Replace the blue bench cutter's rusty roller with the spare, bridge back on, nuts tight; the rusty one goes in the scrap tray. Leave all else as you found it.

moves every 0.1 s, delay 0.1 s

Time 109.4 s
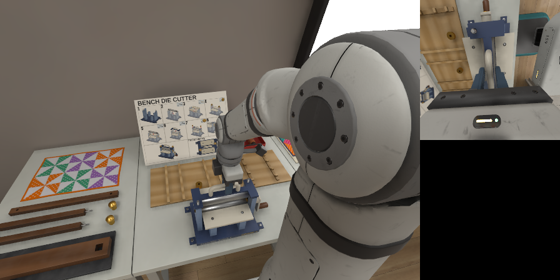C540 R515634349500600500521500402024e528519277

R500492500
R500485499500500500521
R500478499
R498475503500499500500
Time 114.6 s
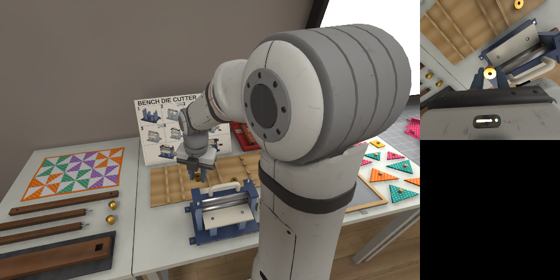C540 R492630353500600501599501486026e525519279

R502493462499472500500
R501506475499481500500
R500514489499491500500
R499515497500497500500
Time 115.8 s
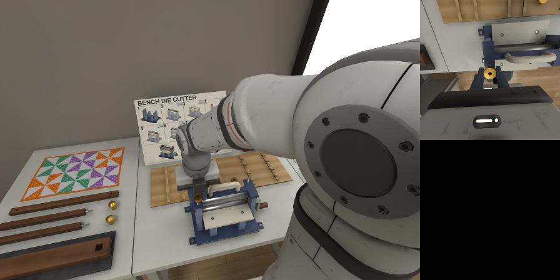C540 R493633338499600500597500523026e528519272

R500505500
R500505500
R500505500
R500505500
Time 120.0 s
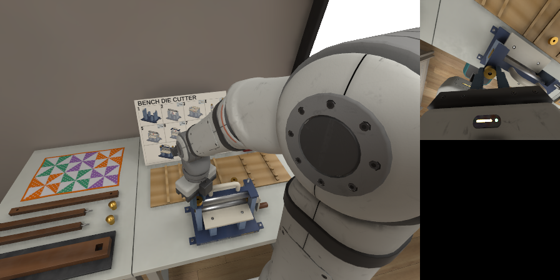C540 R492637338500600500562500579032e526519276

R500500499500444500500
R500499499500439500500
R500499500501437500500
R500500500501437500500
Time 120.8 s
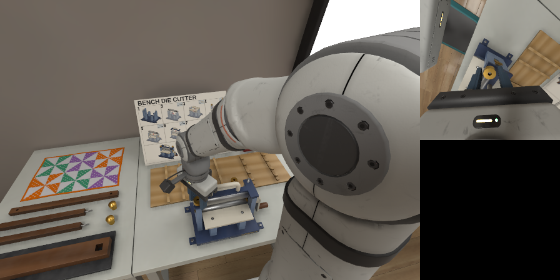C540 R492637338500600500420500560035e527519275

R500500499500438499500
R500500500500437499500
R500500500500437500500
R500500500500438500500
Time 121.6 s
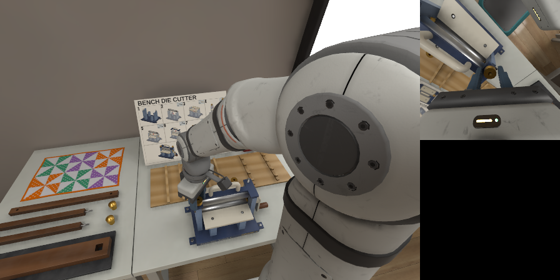C540 R492637338499600500470500405035e527519275

R500500500500437500500
R500500500500437500500
R500500500501438500500
R500500500501438500500
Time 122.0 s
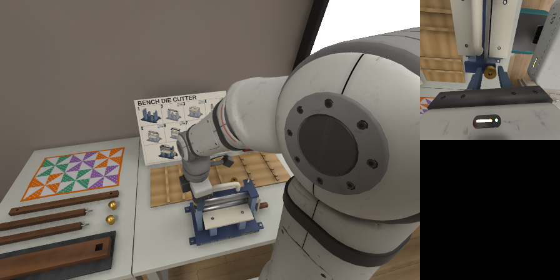C540 R492637338500600500556500417035e526519276

R500500500501439499465
R500500500500447499500
R500500500500461500500
R500500500500492500500
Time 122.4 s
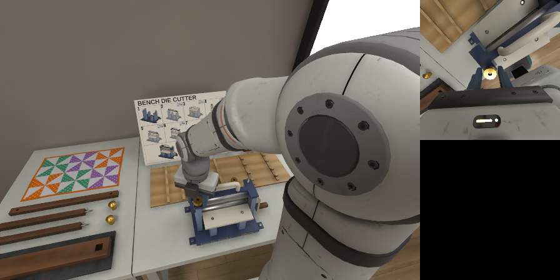C540 R492637338500600500599500483031e527519276

R500500500500522500500
R500500500500545501500
R500500500500557501500
R500500500500562500500
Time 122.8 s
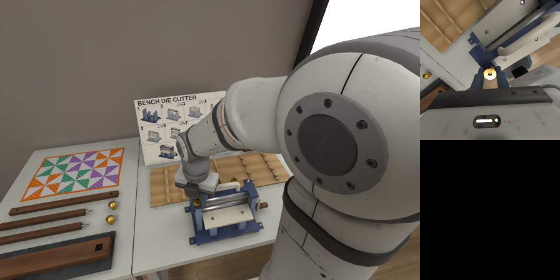C540 R493637338500600500591500459026e527519275

R500500500500562501500
R500500500500562501500
R499500500500563501500
R499500500500563501500
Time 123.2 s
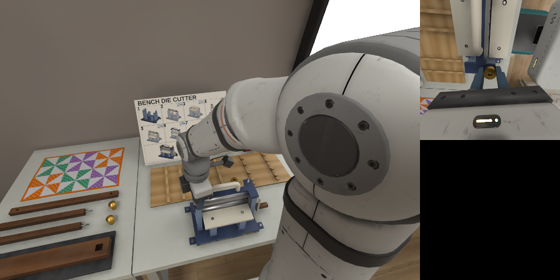C540 R493637338500600500514500401026e526519276

R499500500500562501500
R499500501500562501500
R499500501500563501500
R499500501500563501500
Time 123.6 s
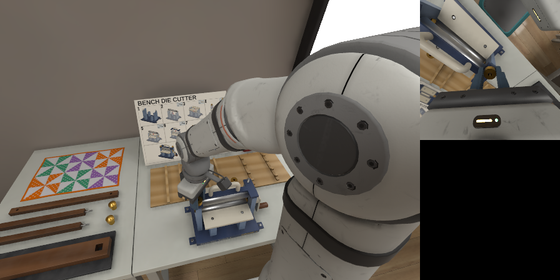C540 R493637338500600500431500428026e526519276

R500500501500562501500
R500500501500562501500
R500500501500562501500
R500500501500563501500
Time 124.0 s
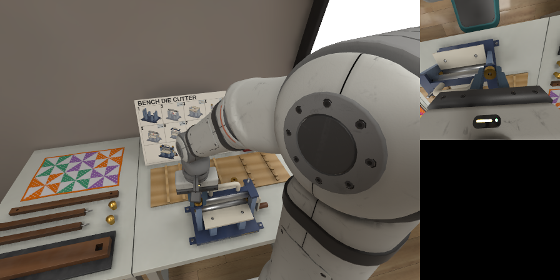C540 R493637338501600500400501498026e526519276

R500500501500563501500
R500500501501562501500
R500500501501562501500
R500500501500563501500
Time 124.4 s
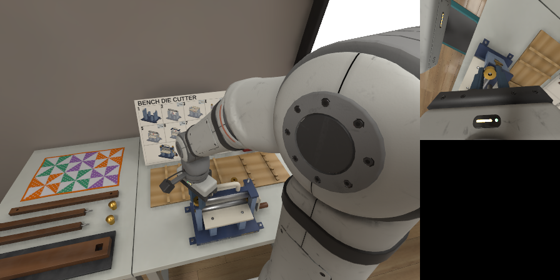C540 R492638338501600500436501577026e526519276

R500500501500563501500
R500500501501562501500
R501500501501560501500
R501500500500553500500
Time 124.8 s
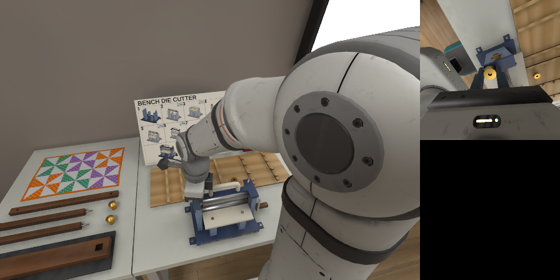C540 R492638338500600500531500595026e526519276

R501500500500542500500
R500500500500524500500
hold
hold
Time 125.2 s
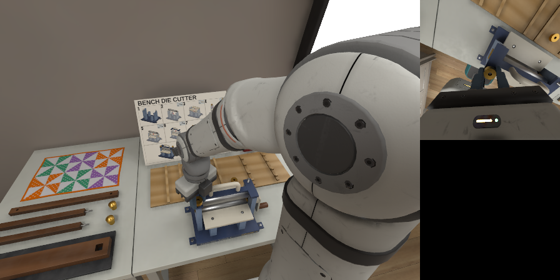C540 R492638338500600500573500568026e526519276

hold
R500500500500485500510
R500500500500468500509
R500500500500453500500
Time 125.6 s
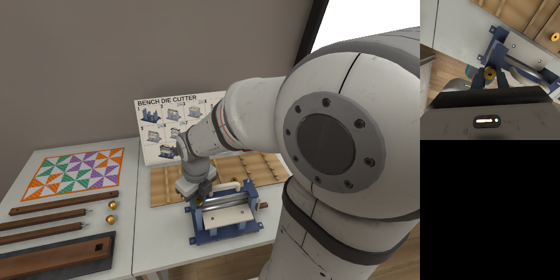C540 R492638338500600500563500578027e526519276

R500500500501443500500
R500500500501439500500
R500500500500438499500
R500500500500438499500
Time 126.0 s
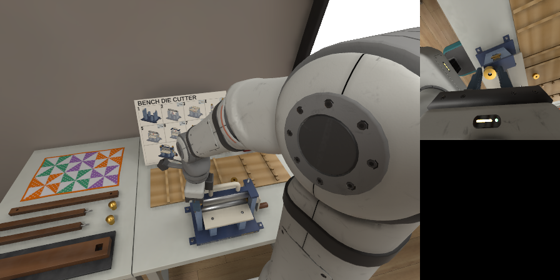C540 R492638338500600500487500599035e526519276

R500500500500437500500
R501499500500437500500
R501499500500438499500
R500500500500438499500
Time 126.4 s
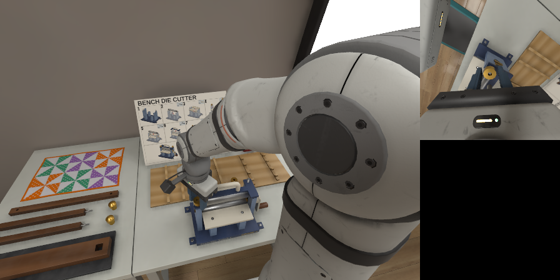C540 R492638338500600500414500551035e526519276

R500500500500438500500
R500500500500438500500
R500500500500438500500
R500500500500437499500
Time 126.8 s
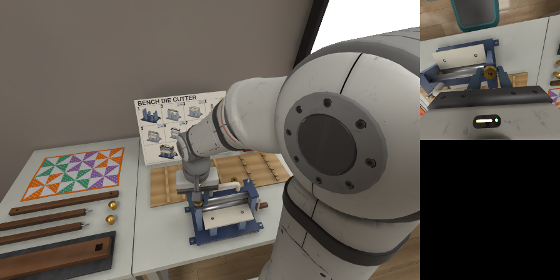C540 R492638338500600500406500465035e526519276

R500500500501437499500
R500500500501438500500
R500500500500438500500
R500500500500438499500
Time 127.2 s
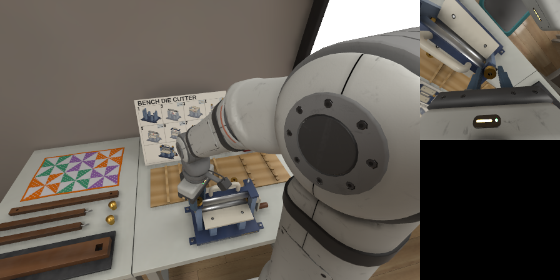C540 R492638338500600500470500405035e526519276

R500500500500438499500
R500499500500438500500
R500499500500437500500
R500500500500437500500
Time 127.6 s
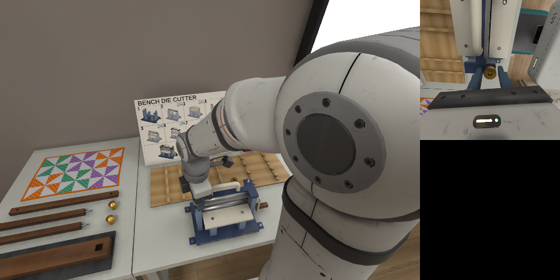C540 R492638338500600500556500417035e526519276

R500500500501439500465
R500500500501448500500
R500500500500462500500
R500500500500491500500
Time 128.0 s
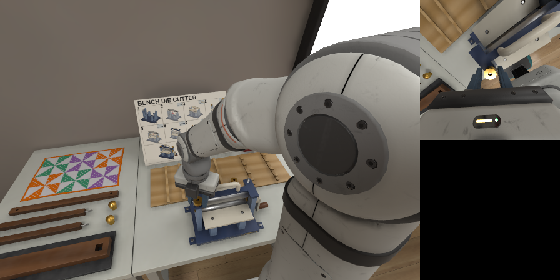C540 R492638338500600500598500483028e526519276

R500500500500522500500
R500500500500545500500
R500500500500557500500
R500500500500561500500
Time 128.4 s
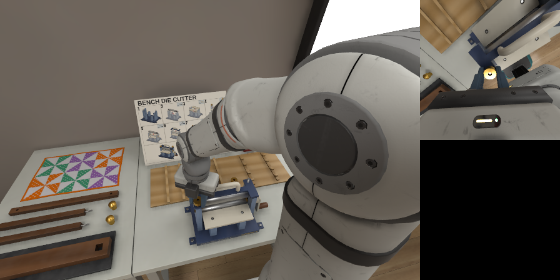C540 R492638338500600500591500458026e526519276

R500500500500562501500
R500500500500562501500
R500500500500563501500
R500500500500563501500
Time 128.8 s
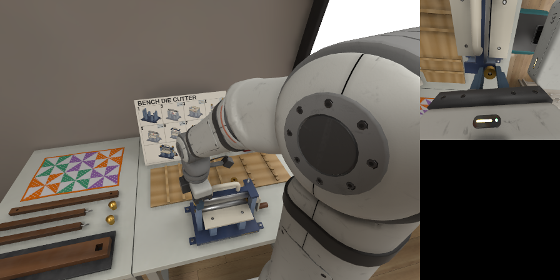C540 R493638338500600500525500403026e526519276

R500500500500562501500
R500500500500562501500
R500500500500562501500
R500500501500563501500
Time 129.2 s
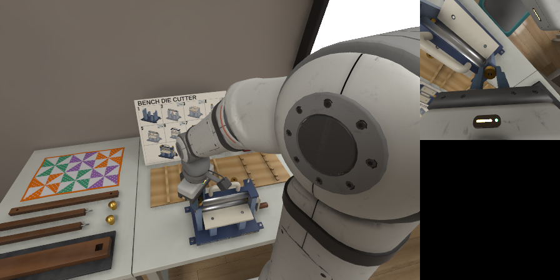C540 R493638338500600500431500428026e526519276

R500500501500563501500
R500500501500562501500
R500500501500562501500
R500500501500562501500
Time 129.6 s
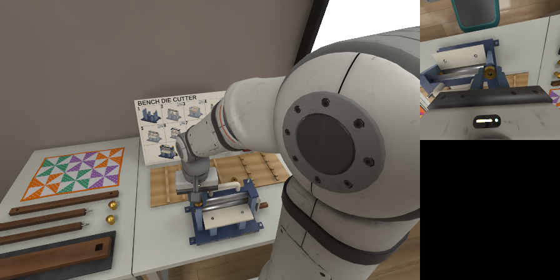C540 R493638338501600500400501498026e526519276

R500500501500563501500
R500500501501563501500
R500500501501562501500
R500500501501562501500
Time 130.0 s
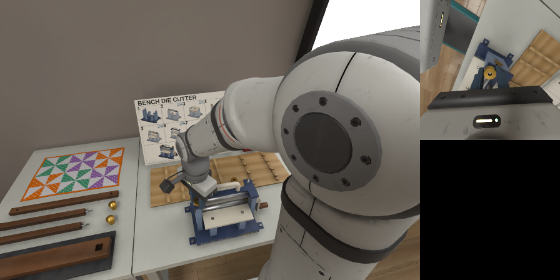C540 R492638338501600500445501584026e526519276

R500500501501563501500
R500500501501563501500
R500500500501561501500
R500500500501552501500
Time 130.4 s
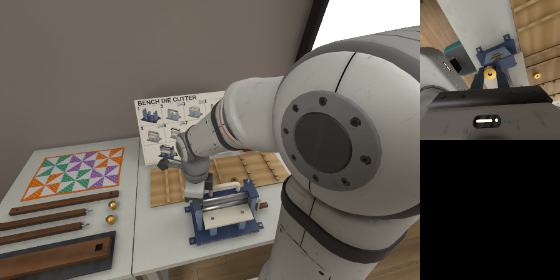C540 R492638338500600500532500595026e526519276

R500500500500538501510
R500500500500509500509
R500500500500479500500
R500500500500455500500
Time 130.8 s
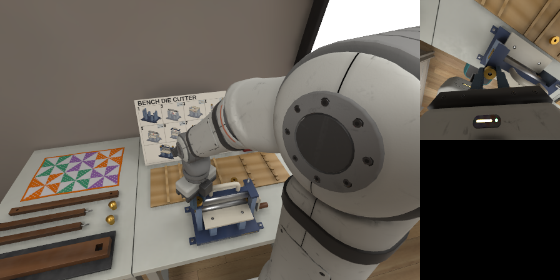C540 R492638338500600500566500575028e526519276

R500500500501443500500
R500500500501438500500
R500500500500438500500
R500500500500438499500
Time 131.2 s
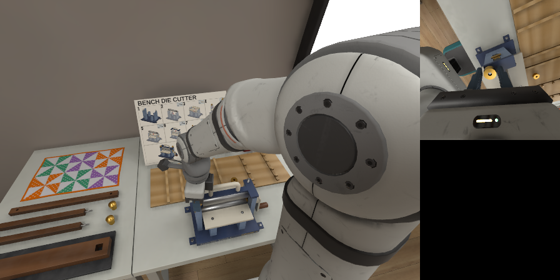C540 R492638338500600500497500600035e526519276

R500500500500438499500
R500500500500437500500
R500500500500438500500
R500500500500438500500
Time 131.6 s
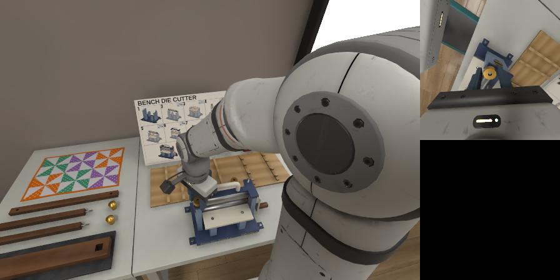C540 R492638338500600500420500560035e526519276

R500499500501438499500
R500500500501437499500
R500500500500437499500
R500500500500438500500
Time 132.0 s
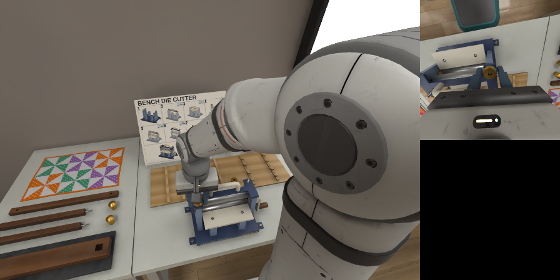C540 R492638338500600501407500464035e526519276

R500500500500438500500
R501500500500438499500
R500500500500438499500
R500500500500438500500
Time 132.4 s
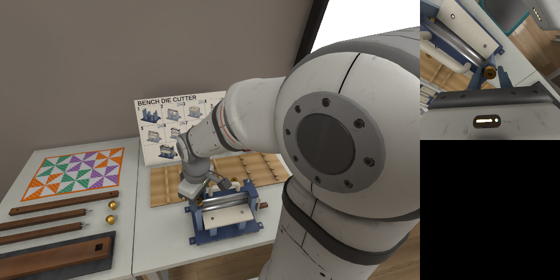C540 R493638338500600500470500405035e526519276

R500499500500437500500
R500499500501437500500
R500500500501438500500
R500500500500438499500
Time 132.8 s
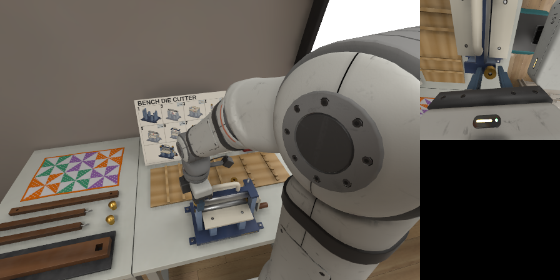C540 R492638338500600500556500417035e526519276

R500500500500439499465
R500500500500447500500
R500500500500459500500
R500500500501477500500
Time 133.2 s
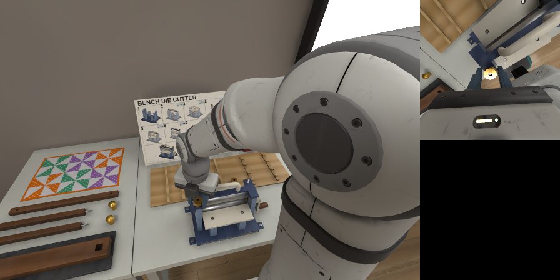C540 R492638338500600500597500476035e526519276

R500500500500491500500
hold
hold
hold
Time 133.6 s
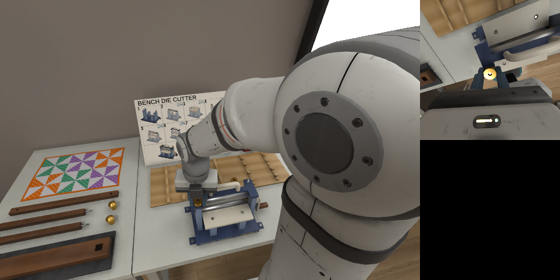C540 R492638338500600500600500497026e526519276

hold
R500500500500516500500
R500500500500533500500
R500500500500547501500
R500500500500556501500
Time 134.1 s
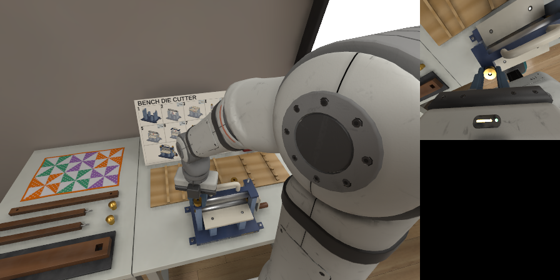C540 R492638338500600500594500467026e526519276

R500500500500561501500
R500500500500562501500
R500500500500563501500
R500500500500563500500
